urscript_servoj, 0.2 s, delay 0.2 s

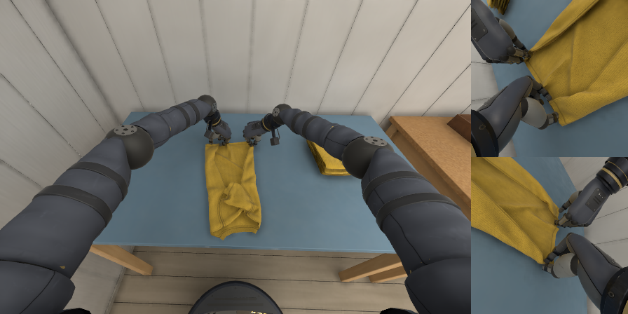R joints 76 15 -92 41 113 -47 -73, 713 -75 20, 25 -6 -97, 16 99 -2, 0, tips 15 37 125, 17 51 125, 6 45 63, -10 43 56, -22 42 51. L joints 81 4 -100 31 100 -58 -62, 711 85 24, 20 41 -89, -15 91 38, 17, tips 15 -24 124, 15 -69 125, 7 -43 75, -10 -40 66, -21 -39 59. Torso joints 668. Base. Head 0 48. Camera 129 0 578, 67 0 -74, 0 -100 0
servoj([1.3264, 0.2532, -1.6032, 0.7167, 1.9767, -0.8151, -1.2659]) # right
rq_move(255) # right
set_thumb([0.015, 0.037, 0.125]) # right
set_index([0.017, 0.051, 0.125]) # right
set_middle([0.006, 0.045, 0.063]) # right
set_ring([-0.010, 0.043, 0.056]) # right
set_little([-0.022, 0.042, 0.051]) # right
servoj([1.4089, 0.0617, -1.7439, 0.5438, 1.7394, -1.0125, -1.0906]) # left
rq_move(210) # left
set_thumb([0.015, -0.024, 0.124]) # left
set_index([0.015, -0.069, 0.125]) # left
set_middle([0.007, -0.043, 0.075]) # left
set_ring([-0.010, -0.040, 0.066]) # left
set_little([-0.021, -0.039, 0.059]) # left
set_torso([0.668])
set_base([0.000, 0.000, 0.0000])
set_head([-0.0003, 0.8380])

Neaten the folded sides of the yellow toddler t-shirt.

servoj([1.3265, 0.2528, -1.6037, 0.7170, 1.9763, -0.8148, -1.2650]) # right
set_thumb([0.017, 0.058, 0.118]) # right
set_index([0.020, 0.034, 0.118]) # right
set_little([-0.021, 0.042, 0.051]) # right
servoj([1.4049, 0.0548, -1.7161, 0.5206, 1.7557, -1.0056, -1.1241]) # left
set_index([0.015, -0.069, 0.126]) # left
set_head([-0.0005, 0.8365])
